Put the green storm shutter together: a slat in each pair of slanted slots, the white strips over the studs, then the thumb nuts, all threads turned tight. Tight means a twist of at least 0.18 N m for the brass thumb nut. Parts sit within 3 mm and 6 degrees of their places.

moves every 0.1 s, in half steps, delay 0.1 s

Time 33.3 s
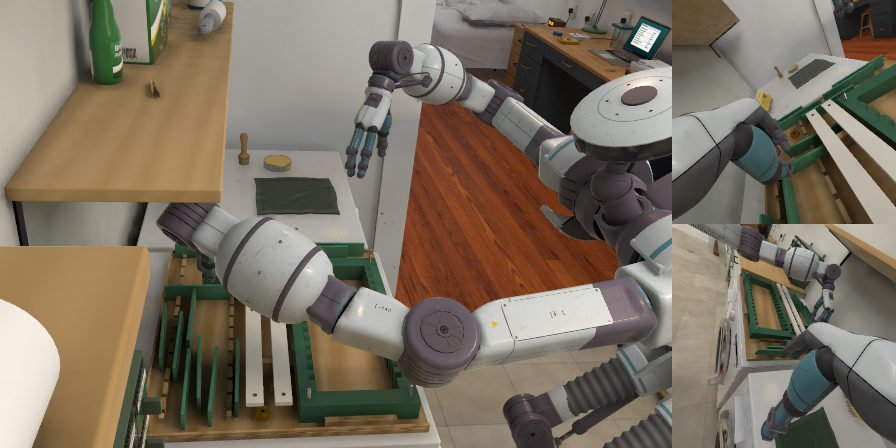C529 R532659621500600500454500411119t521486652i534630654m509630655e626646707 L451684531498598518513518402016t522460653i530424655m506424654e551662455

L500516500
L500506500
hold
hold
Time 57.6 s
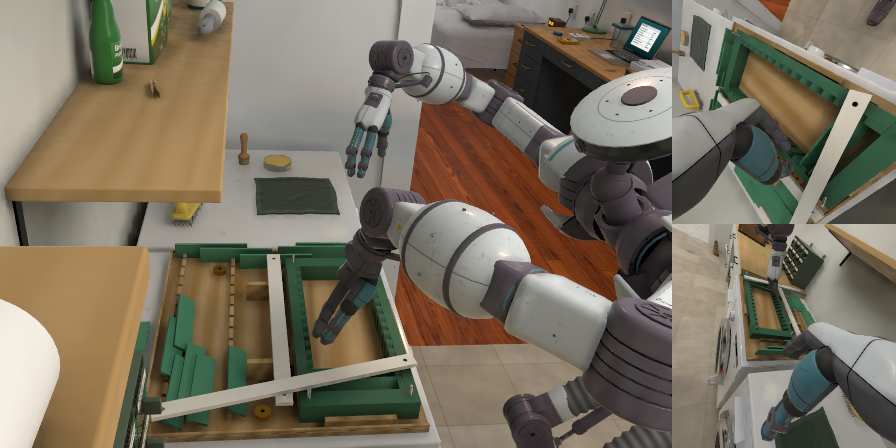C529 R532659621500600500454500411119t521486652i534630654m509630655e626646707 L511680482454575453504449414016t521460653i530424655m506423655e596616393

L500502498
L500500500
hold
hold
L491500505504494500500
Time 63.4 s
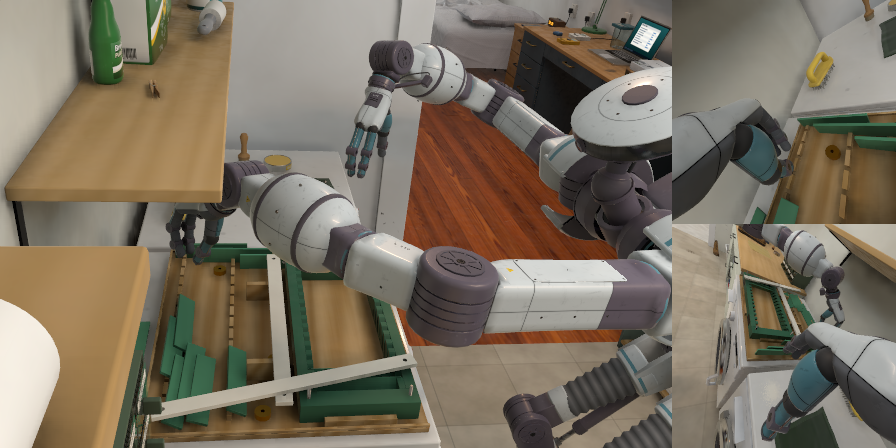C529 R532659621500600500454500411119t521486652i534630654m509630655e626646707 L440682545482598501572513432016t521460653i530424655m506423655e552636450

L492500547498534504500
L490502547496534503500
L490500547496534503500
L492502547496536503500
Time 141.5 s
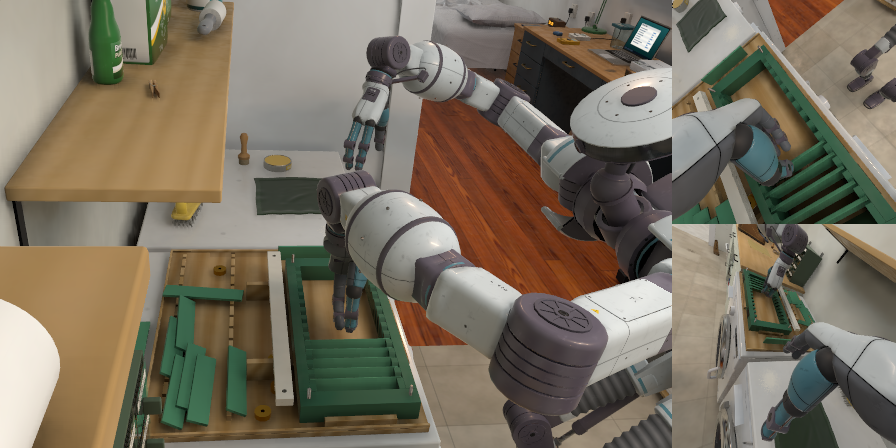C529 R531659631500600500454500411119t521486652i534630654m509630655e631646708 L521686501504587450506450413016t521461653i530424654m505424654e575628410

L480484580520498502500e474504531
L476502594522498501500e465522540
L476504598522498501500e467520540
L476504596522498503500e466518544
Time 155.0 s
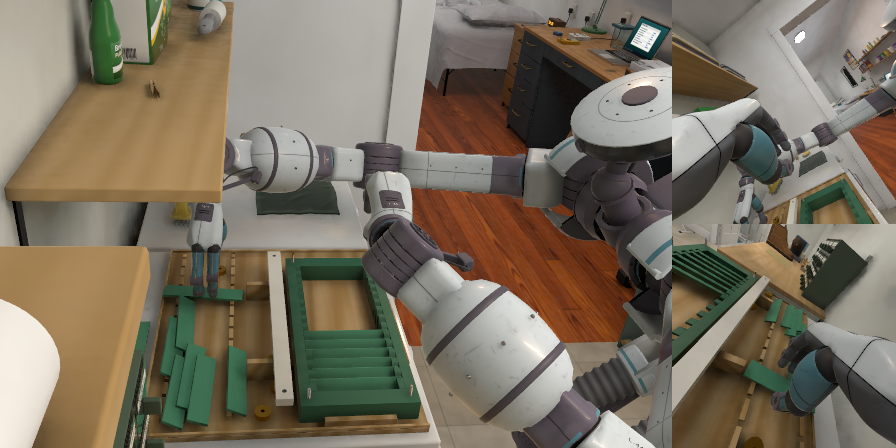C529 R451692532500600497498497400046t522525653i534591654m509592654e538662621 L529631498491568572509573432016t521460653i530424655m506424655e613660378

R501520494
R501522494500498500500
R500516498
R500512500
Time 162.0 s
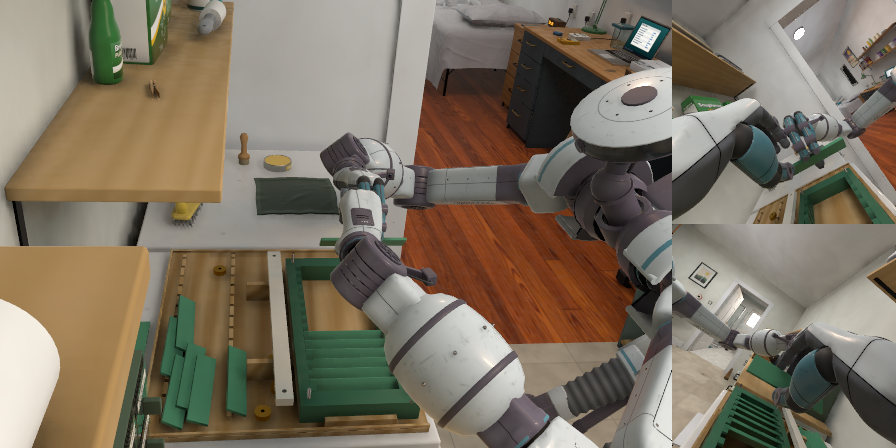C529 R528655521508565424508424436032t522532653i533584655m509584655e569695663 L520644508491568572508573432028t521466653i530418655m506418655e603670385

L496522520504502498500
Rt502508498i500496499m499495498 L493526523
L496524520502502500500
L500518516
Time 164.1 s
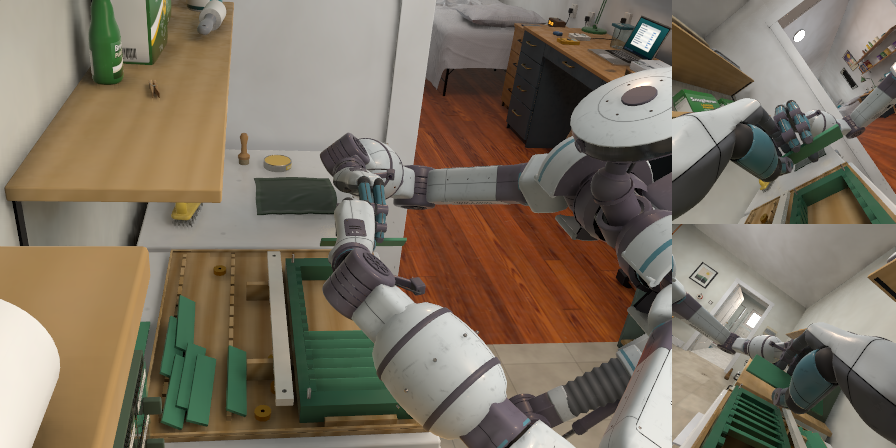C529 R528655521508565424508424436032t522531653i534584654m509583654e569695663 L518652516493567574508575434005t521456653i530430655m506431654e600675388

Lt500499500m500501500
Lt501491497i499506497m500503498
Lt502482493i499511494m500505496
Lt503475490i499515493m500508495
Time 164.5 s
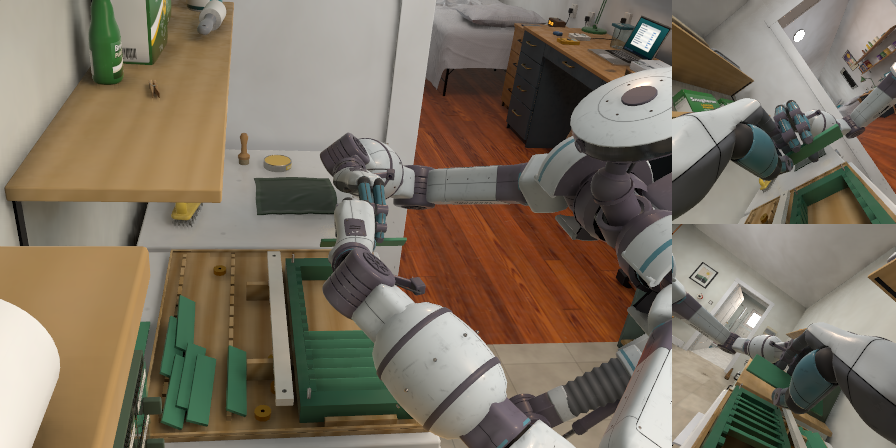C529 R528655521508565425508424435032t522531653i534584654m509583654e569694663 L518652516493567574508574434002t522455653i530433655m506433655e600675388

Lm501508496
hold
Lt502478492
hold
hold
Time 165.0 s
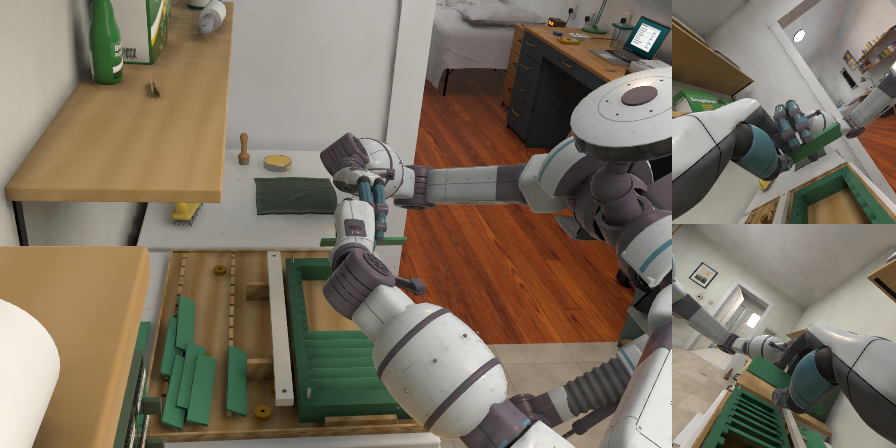C529 R528655521508565424508424436032t522531653i534584654m509583654e569695663 L518652516493567574508575434000t521453653i529433654m506433654e600675388

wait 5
Rt500505499i500498499m500498499
Rt500501500i500499500m500499500
Rt500499500i500501500m500501500
Rt500499500
Rt500499500i500501500m500502500
Rt500499500i500502500
Rt500495500i500505500m500506500
Rt500492500i500508500m500512500
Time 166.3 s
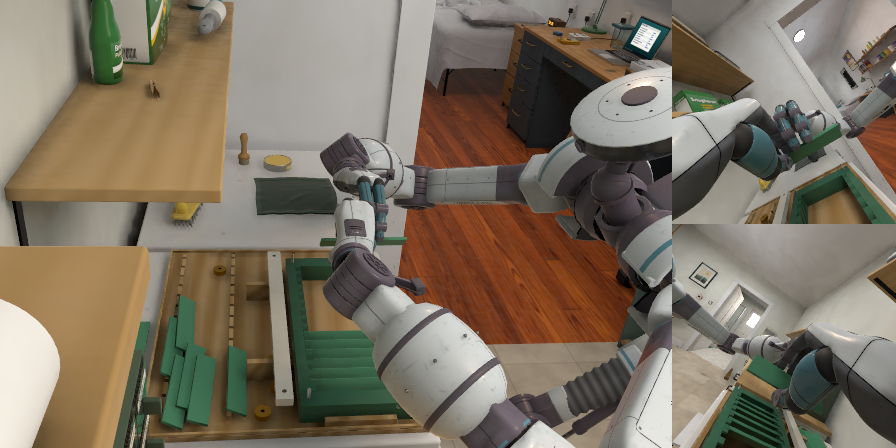C529 R528655521508565424508424436035t522529653i534586654m509584654e569695663 L518652516493567574508575434000t521453653i529433654m506433654e600675388

Rt499491500i500509500m500516500
Rm500515500
Rm499511500
hold
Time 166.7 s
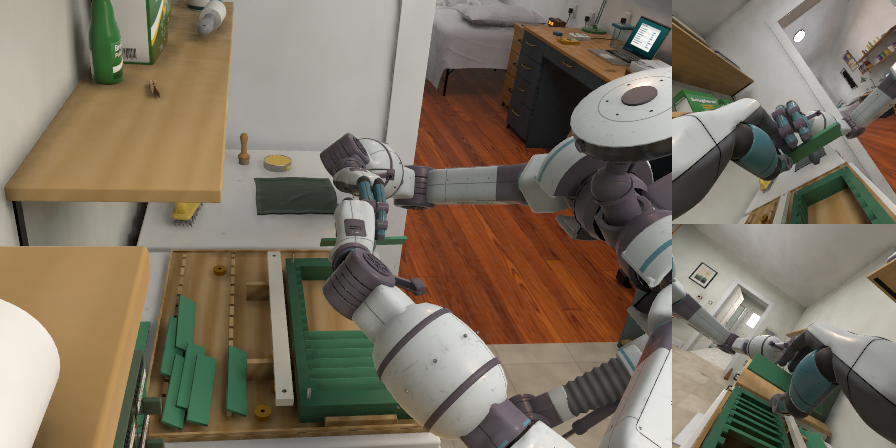C529 R528655521508565424508424436055t521521653i534595654m509597654e569695663 L518652516493566574508575434000t522453653i529433654m506433654e600675388

hold
Rm499503500
Rm499502500
Rm500501500
Rm500500501
Rm500500501
Rm499499501
hold
Rm499499500
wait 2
R508496503
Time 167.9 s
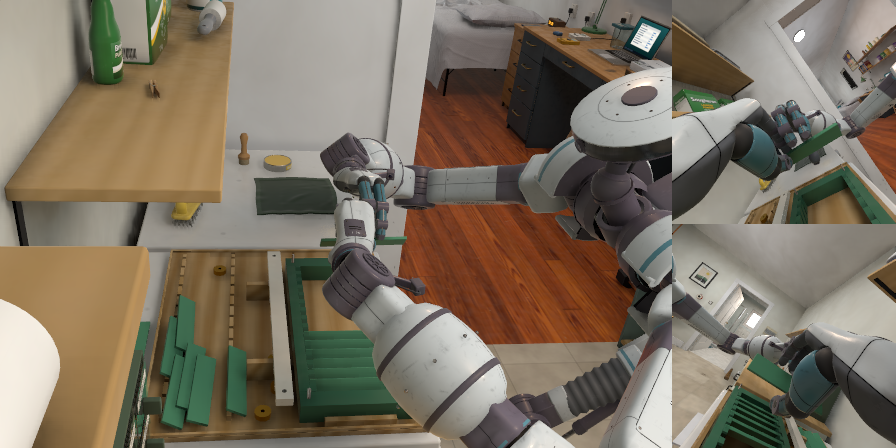C529 R528655521508565424508424436057t521519653i534596654m509597655e569695663 L518652516493567574508575434000t522453653i529433654m506433654e600675388

R517492510
R513480524
R508472537m501499500 Lt501484495i500511496m500507497
R502470547502502500500 Lt500485495i500510496
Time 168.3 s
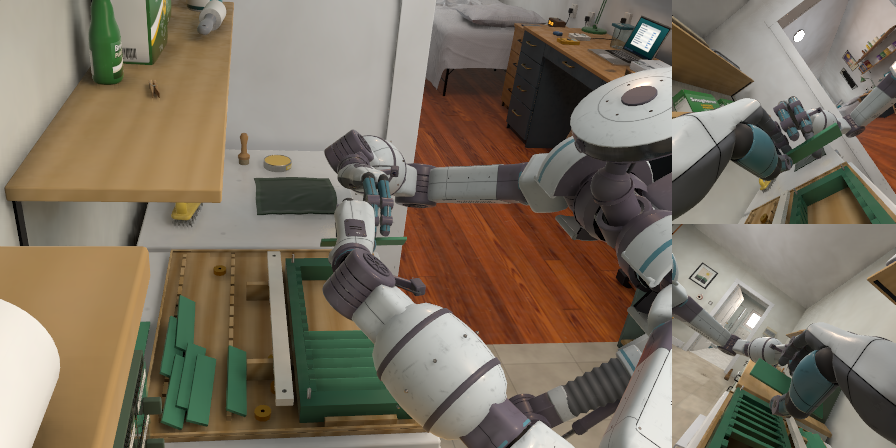C529 R530653524508565424508424436057t521519653i534596654m508597655e571694665 L518652516493567574508575434000t522453653i529433654m506433654e600675388

R503474555504504498500
R503486571515508496500e537452559
R504498585523514495500e553434575
R507504594527518495500e565430578
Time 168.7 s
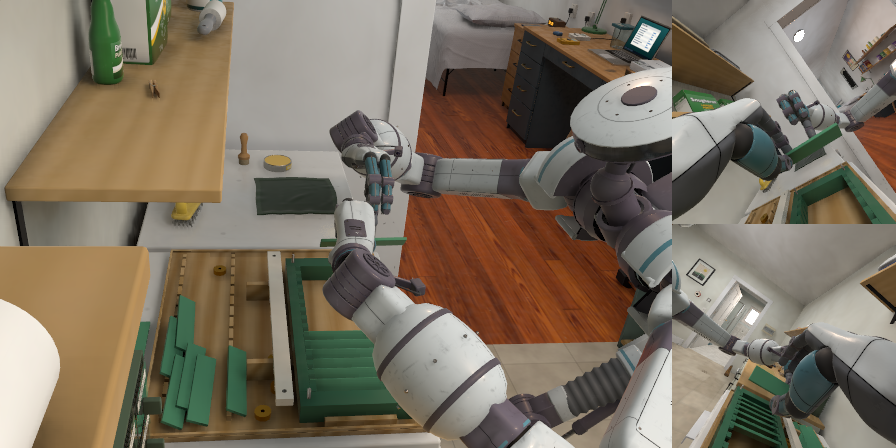C529 R530648536506568427505427432056t521519653i534596654m509596655e577687674 L518652516493567574508575434001t521454653i530433654m506433654e600675388

R507508595527518495500e570432573
R504510597529518493500e567434563 L498504500492500499500
R505510595529518493500e568438555 L496506502484500498500
R505508595529518495500e569440549 L496508503476500497500
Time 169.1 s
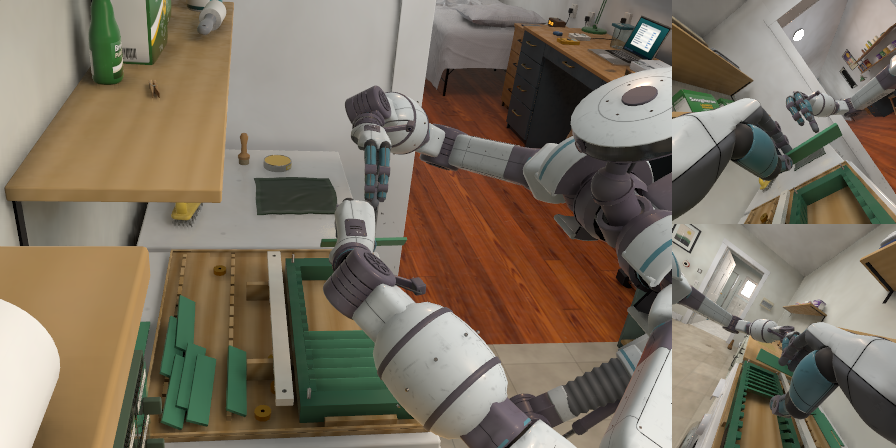C529 R531650558500582442491442419056t521519653i534596654m509596655e592672690 L518653516493568573508573432001t521454653i530433654m506433654e599674388

R504508597529518495500e567444542 L495510505468500496500
R504510597529518493500e560450534 L493514505464500498500
R502512597529518493500e559454529 L493514505464500498500
R503510595529518493500 L491514505462498497500
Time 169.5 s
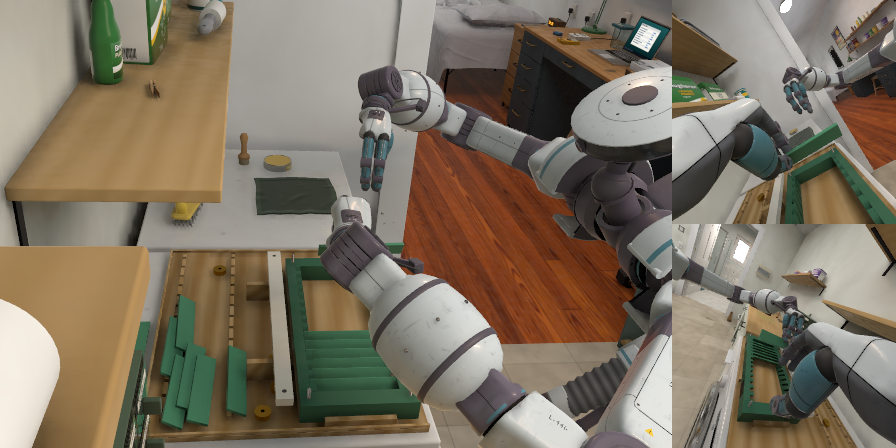C529 R532653580497592461477461411056t521519653i534596654m509596655e607660700 L517656516494582557509557418001t521454653i530433654m506433654e595662389

R503510595529518493500 L493514507462498497500
R503510595529518495500 L493514507462500497500
R503510595527518495500 L493516507462500497500e469440526
R504510587527516495500 L493516507462500497500e466442532
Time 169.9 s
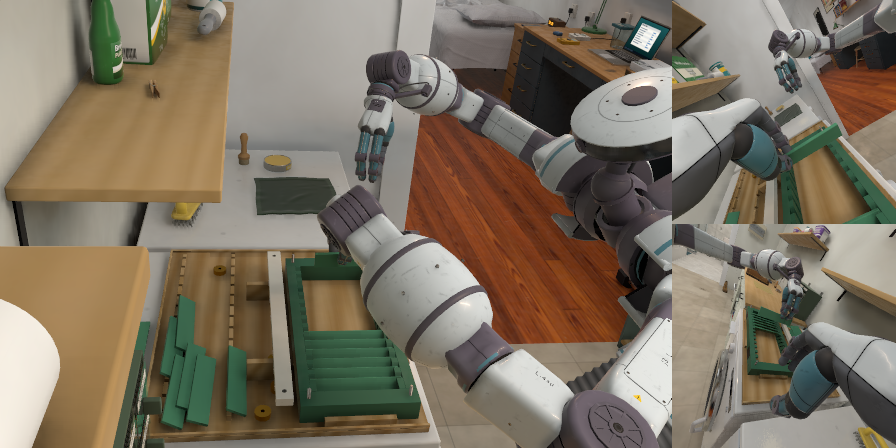C529 R533656602497598481464481409056t521519653i534596654m509596655e619652705 L516660516496595532510532406001t521454653i530433654m506433654e588650394

R503510577523514495500 L493516507464500498500e468444534
R501506555517510496500 L491516507464500498500
R500504534512506497500 L493516507462500497500
R500502514 L493518509462500497500t501484494i499511496
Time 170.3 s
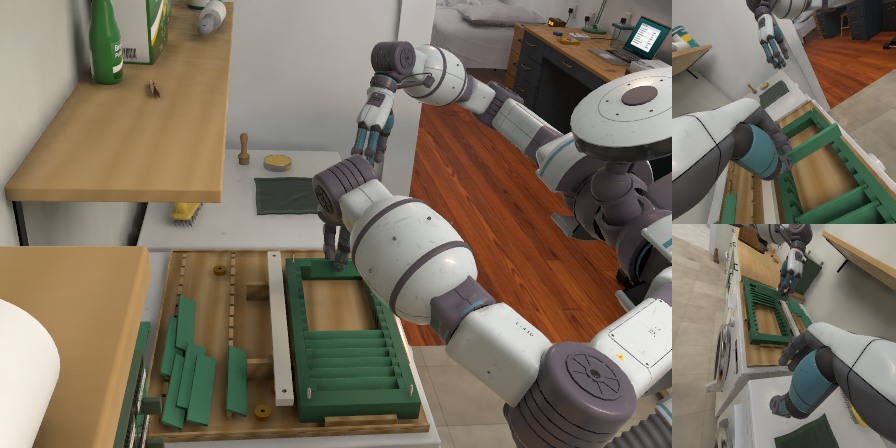C529 R533658619500600497454497411056t521519653i534596654m509596655e626647707 L514664517498600505511505401001t521454653i530433654m506433654e581638401

R498500504502502500500 L493520509462500497500t500485495i499510496
L495520507462500497500t501482493i500512495m501508496
R500500498 L495518507464500498500t501480493i500514495e469456553
L495518507464500498500t501478492i500515494m501509496e471454555
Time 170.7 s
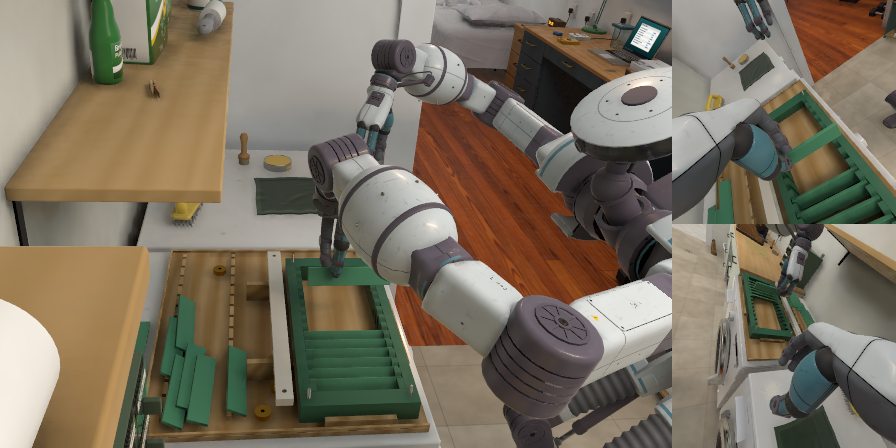C529 R533658621500600500452500412056t521519653i534596654m509596655e626647707 L513669517501597477511477403000t521454653i529433654m506433654e573629412

L495520505466500498500t501480493i499513495m500508496
L496524502474500499500t501484495i499510496m500507497
L496528500482500500500t500485495
L497534496
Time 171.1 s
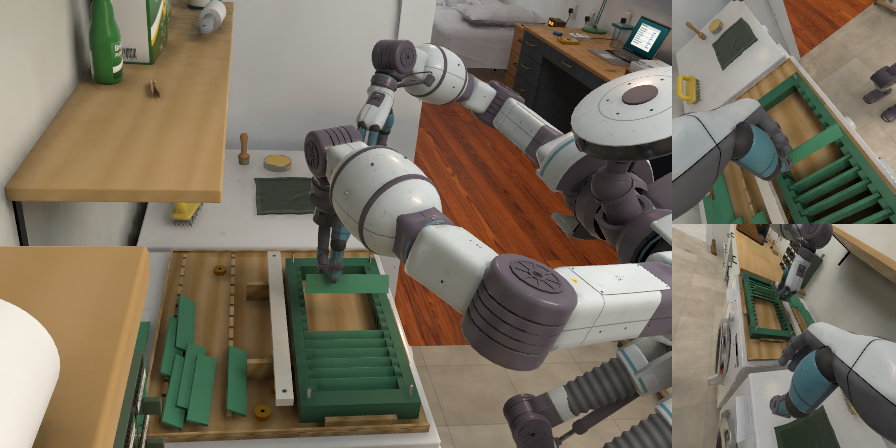C529 R533658621500600500452500412056t521519653i534596654m509596655e627647707 L512673517503589454510454412000t521454653i530433655m506433654e567622423

L499540494498500500500
L499540492e501516492
L501536492e503512490
L502522496
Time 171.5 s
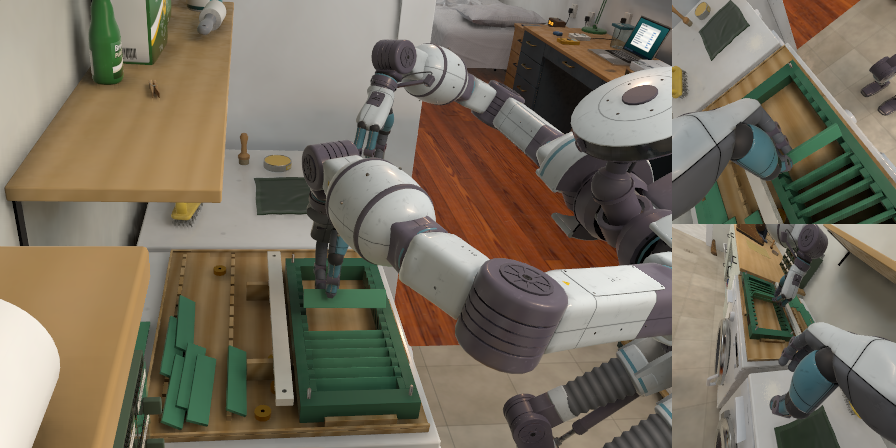C529 R533658621500600500452500412056t521519653i534596654m509596655e627647707 L511681516503587451510451414001t521454653i530433654m506433654e566625424

hold
hold
hold
hold
L498502502498504502500
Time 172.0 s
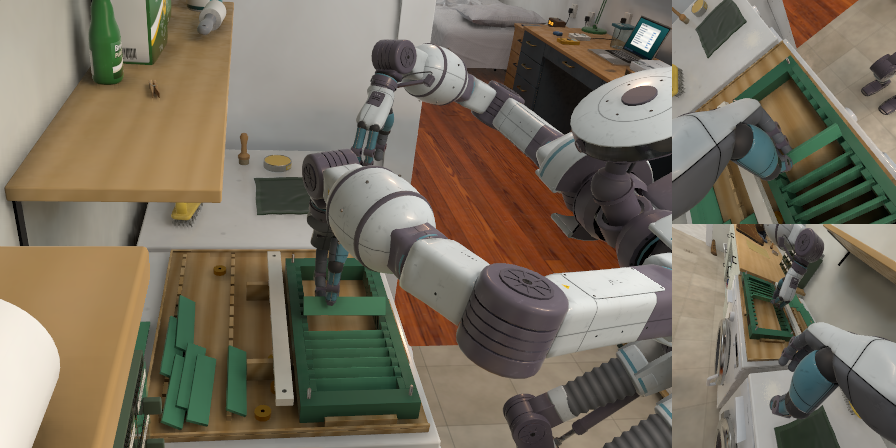C529 R533658621500600500452500412056t521519653i534596654m509596655e627647707 L512684515503587451510451414001t521454653i530433654m506433654e566626423

L496504503496508503500
L498506502496506502500
L500508496
R500500500 L503508494
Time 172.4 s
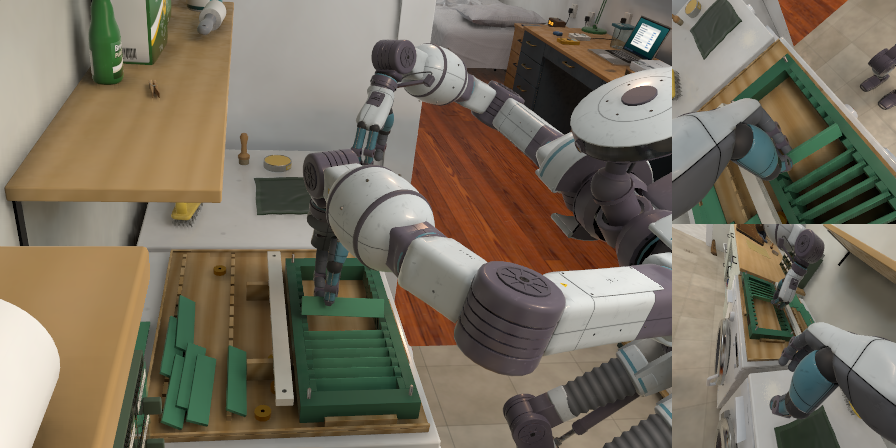C529 R533658621500600500452500412056t521519653i534596654m509596655e627647707 L511684516500586449508449414001t521454653i530433654m506433654e566626424

L505508495
L503510492500498498500
L499512490501496494500
L497516488501496494500
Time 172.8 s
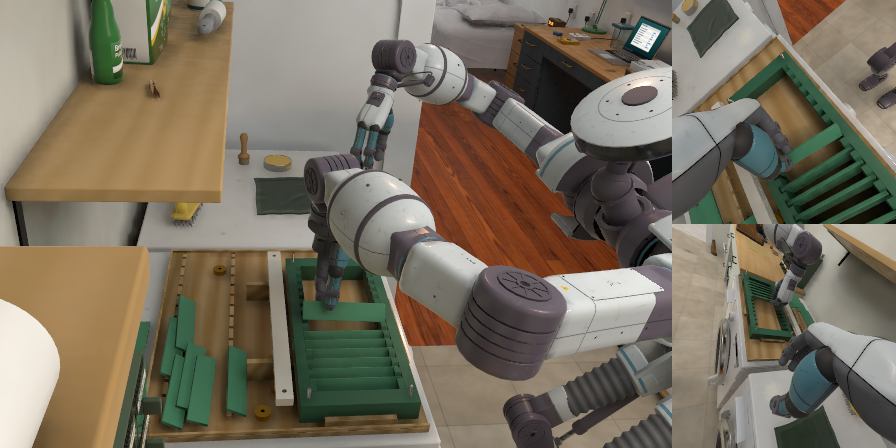C529 R533658621500600500452500412056t521519653i534596654m509596655e627647707 L512686514501586449508449414001t521454653i530433654m506433654e566627423

L498518486
L500518486500498498500
L501518488
L501518488
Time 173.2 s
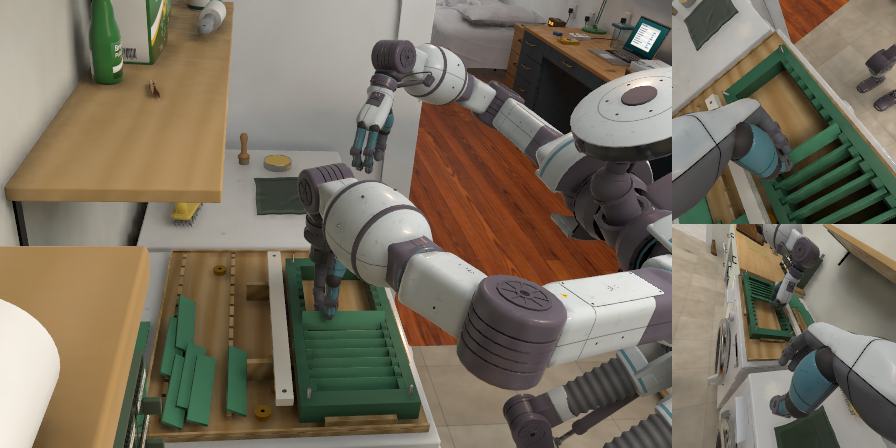C529 R533658621500600500452500412056t521519653i534596654m509596655e627647707 L511690511504586449508449414001t521454653i530433654m506433654e566630421

L501516488e505500493
L501510492
hold
hold
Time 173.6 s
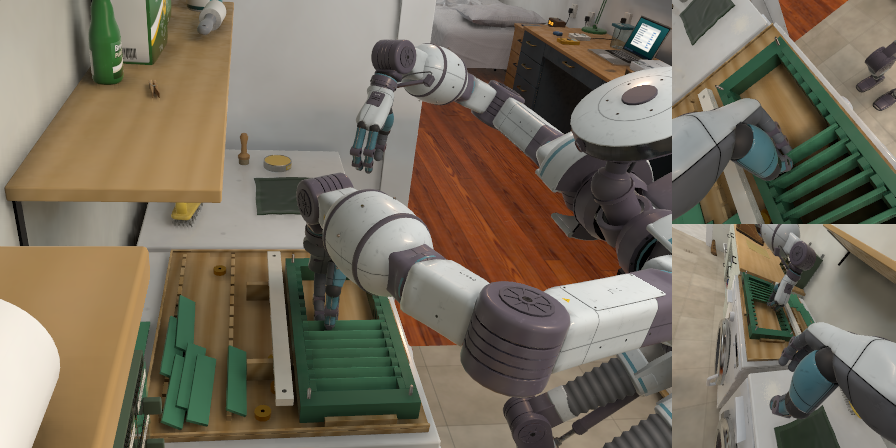C529 R533658621500600500452500412056t521519653i534596654m509596655e627647707 L512693509505586449508449414001t521454653i530433654m506433654e567631419

hold
Lt500488496i500507497m500505497
Lt500496499i500502499m500502499
Lt500501500i500499500m500499500
hold
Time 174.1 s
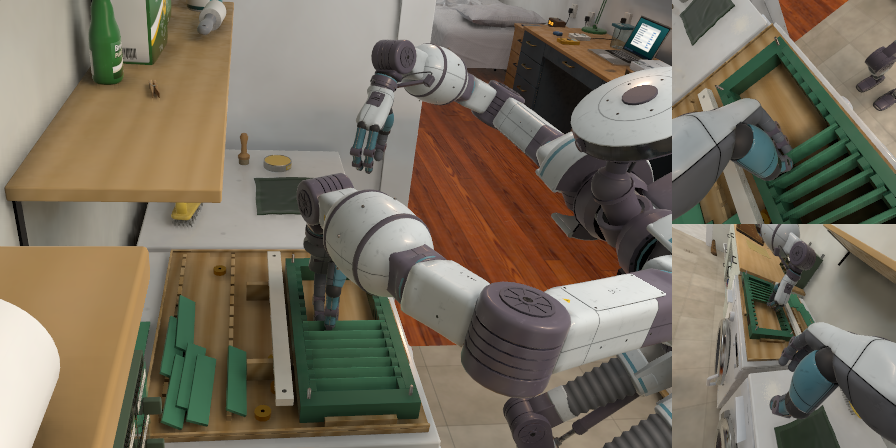C529 R533658621500600500452500412056t521519653i534596654m509596655e627647707 L512693509505586449508449414002t521455653i530432655m505432654e567631419

Lt500501500m500499500
Li500499500m500499500
Lt500503500i500497500m500497500
Lt500506500i500491500m500493500
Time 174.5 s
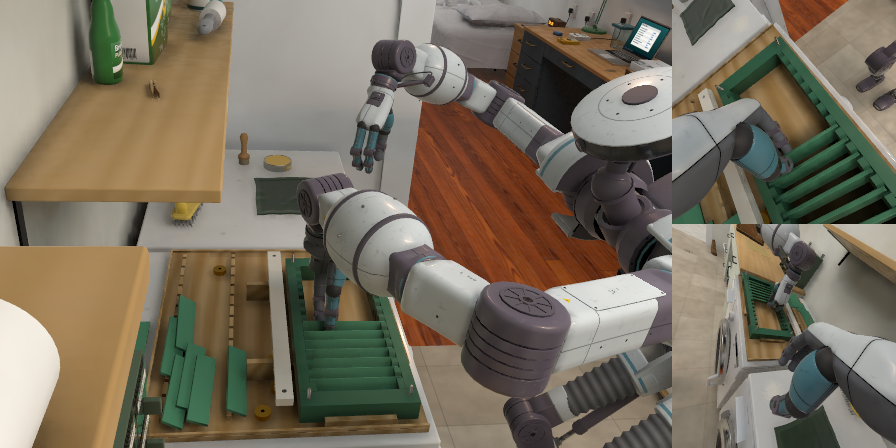C529 R533658621500600500452500412056t521519653i534596654m509596655e627647707 L512693509505586449508449414005t521456653i530431655m505431655e567631419

Li500493500
Lt500503500i500496500
Lt500502500
Lt500501500
Lt501500500
hold
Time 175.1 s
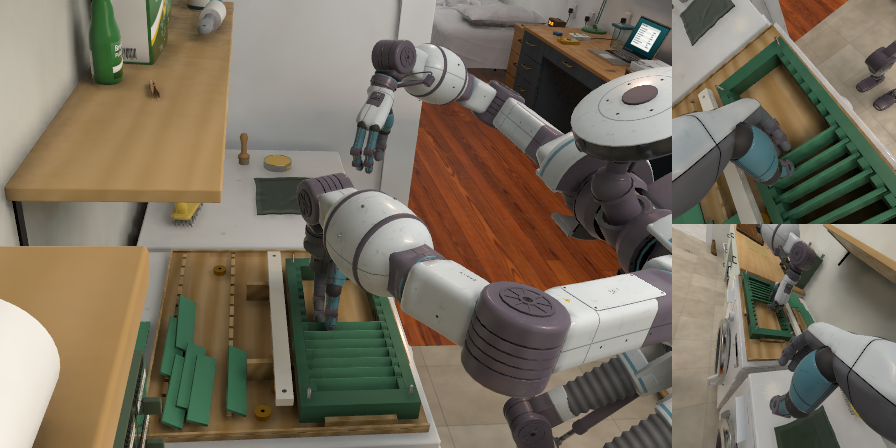C529 R533658621500600500452500412056t521519653i534596654m509596655e627647707 L512693509505586449508449414017t521462653i530424655m505424655e567631419

hold
L499482512
L497462522
L498440518505502505500t500499500
L494434499511502509500e518474482
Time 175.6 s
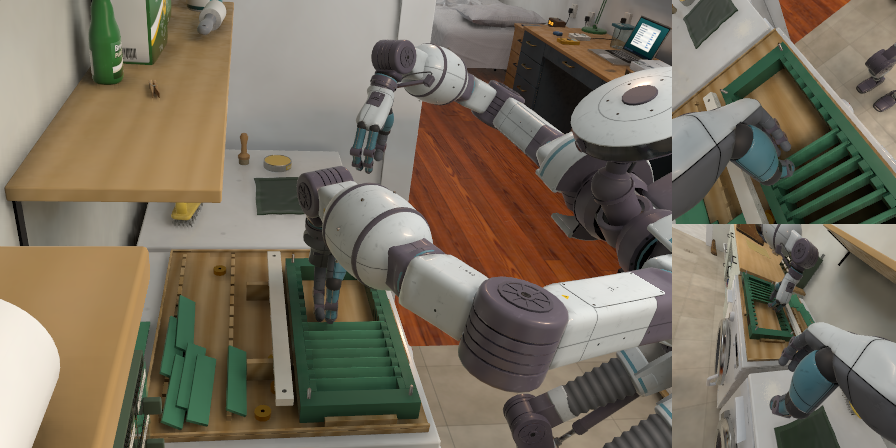C529 R533658621500600500452500412056t521519653i534596654m509596655e627647707 L511689511505586449508449414017t522461653i530424655m505424655e567629421

L481452459514502514500
L465476423518502514500
L457496408520502515500
L453500406518502514500e555530428
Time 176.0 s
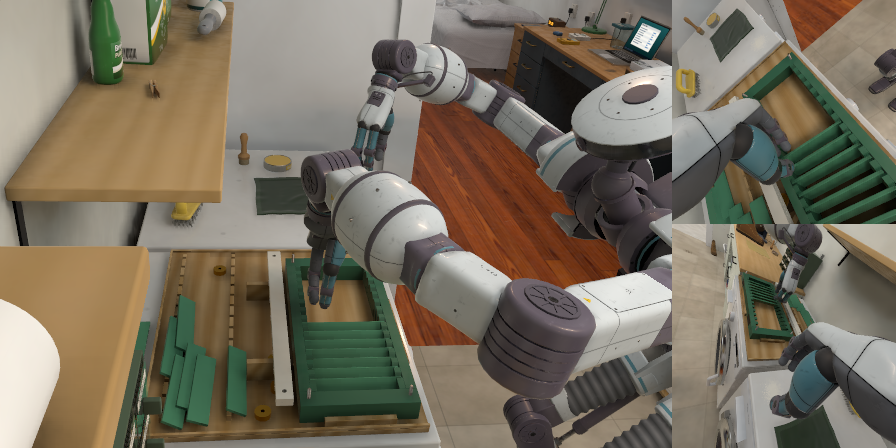C529 R534658621500600500452500412056t521519653i534596654m509596655e627647707 L507679505496591458511459409016t522460653i530424655m505424655e573628412

L455500408516502514500e552528438
L457498408516502514500e549532444
Re500500500 L459500408518502514500e549532447
L457502406518502514500e548532453
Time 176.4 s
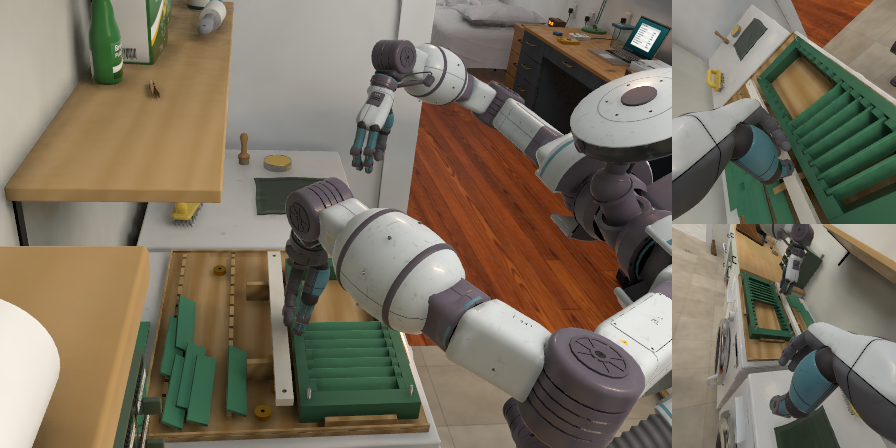C529 R533658621500600500452500412056t521519653i534596654m509596655e626648707 L497679485485595472513474404016t522460653i530424655m505424655e584635398

L455498406516502516500e543528461
L457504408516502514500e538532466
L457502410516502514500e534530472
L458502414516502514500e529528477
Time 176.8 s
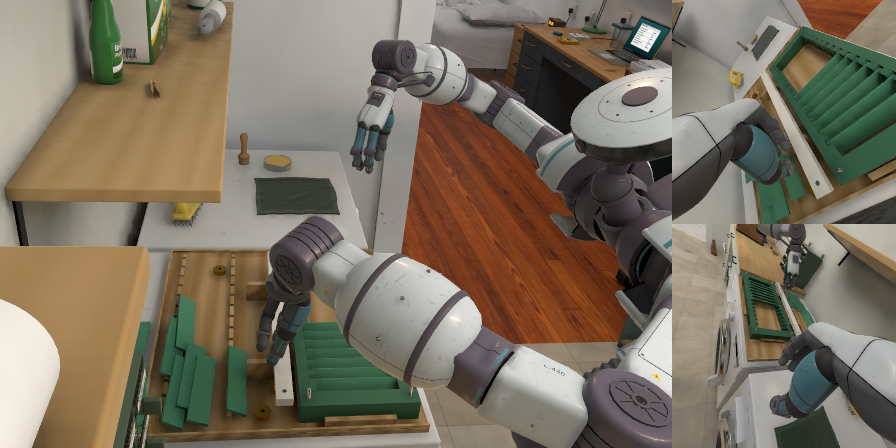C529 R533658621500600500452500412056t521519653i534596654m509596655e627647707 L487679465475596485513488402016t522460653i530424655m505424655e594642390

L468508432513502512500
L480512453507502507500
L491512479503500504500
hold
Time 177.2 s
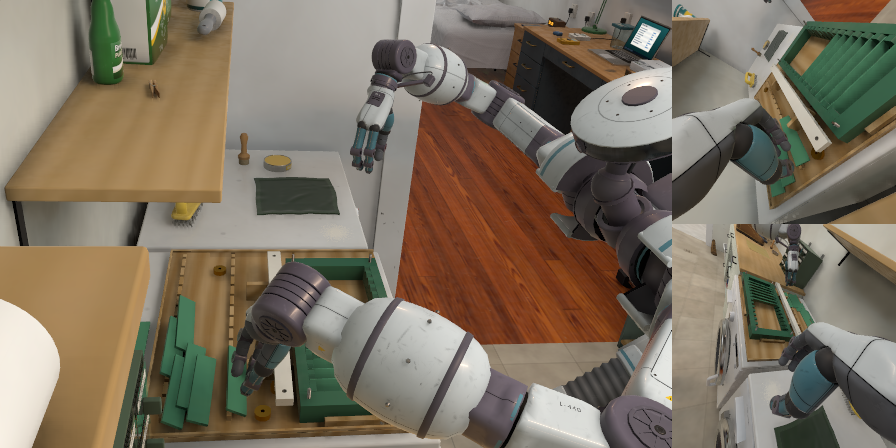C529 R533658621500600500452500412056t521519653i534596654m509596655e627647707 L479680450467594495512499401016t522460653i530424655m505424655e598647386

L500500502
hold
hold
hold
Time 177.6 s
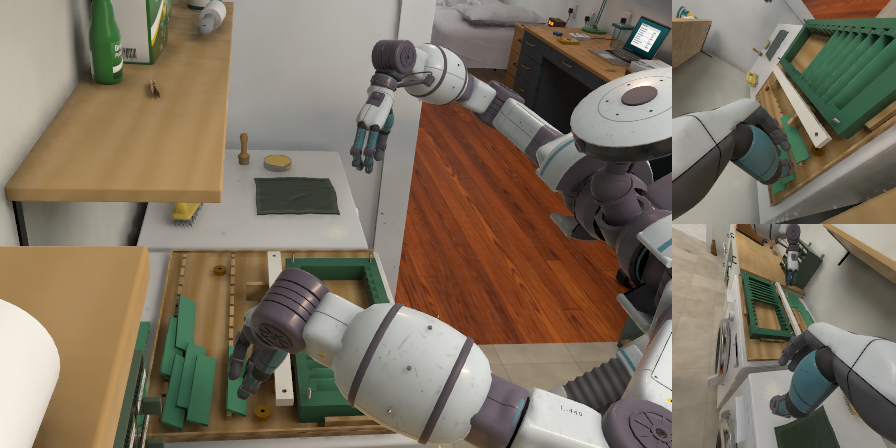C529 R533658621500600500452500412056t521519653i534596654m509596655e627647707 L479681450466594496513500401016t522460653i530424655m505424655e599648386

Lt505498500i500494501m500498500
Lt533485497i502468502m500482505
Lt556463482i504433491m499441504
Lt557443462i507415471m500408486
Lt529433448i506435468m501416474
